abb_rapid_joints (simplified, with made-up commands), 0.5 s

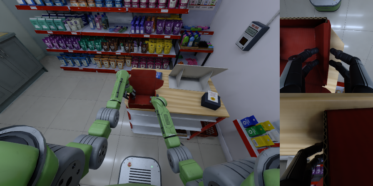R joints -15 -11 40 67 7 -67 -55, 626 -95 886, 66 1 -75, -1 100 1, 3, tips 19 -5 144, 18 14 143, -18 15 143, -18 -4 144. L joints -3 23 33 44 50 -122 -42, 614 133 913, 0 -14 -99, -2 99 -14, 28, tips 18 16 145, 18 -28 146, -18 -28 146, -18 15 144. Torso joints 782. Base. Head 5 52. Camera 109 5 1622, 62 5 -79, 8 -100 0
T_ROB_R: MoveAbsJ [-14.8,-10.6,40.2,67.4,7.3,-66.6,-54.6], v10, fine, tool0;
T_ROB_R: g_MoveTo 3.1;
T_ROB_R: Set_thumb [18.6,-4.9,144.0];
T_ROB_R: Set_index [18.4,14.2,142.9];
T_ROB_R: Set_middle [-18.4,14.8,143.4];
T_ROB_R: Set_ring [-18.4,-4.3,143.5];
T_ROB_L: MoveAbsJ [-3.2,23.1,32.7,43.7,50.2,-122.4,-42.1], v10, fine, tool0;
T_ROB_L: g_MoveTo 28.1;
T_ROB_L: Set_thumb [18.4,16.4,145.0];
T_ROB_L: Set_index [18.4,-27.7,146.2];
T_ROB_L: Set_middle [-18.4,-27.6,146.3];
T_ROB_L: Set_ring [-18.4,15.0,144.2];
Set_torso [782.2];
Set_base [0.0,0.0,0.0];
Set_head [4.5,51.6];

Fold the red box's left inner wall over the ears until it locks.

T_ROB_R: MoveAbsJ [-15.0,-10.8,39.8,67.6,6.1,-65.4,-54.3], v10, fine, tool0;
T_ROB_R: g_MoveTo 0.3;
T_ROB_R: Set_thumb [18.7,13.7,132.4];
T_ROB_R: Set_index [18.4,-11.3,130.3];
T_ROB_R: Set_middle [-18.4,-11.5,129.8];
T_ROB_R: Set_ring [-18.4,22.5,124.8];
T_ROB_L: MoveAbsJ [-5.7,19.4,32.4,49.6,41.3,-117.0,-43.5], v50, fine, tool0;
T_ROB_L: g_MoveTo 2.1;
T_ROB_L: Set_thumb [18.4,9.1,143.9];
T_ROB_L: Set_index [18.4,-14.9,143.8];
T_ROB_L: Set_middle [-18.4,-15.1,143.9];
T_ROB_L: Set_ring [-18.4,6.5,142.6];
Set_base [0.0,0.1,0.0];
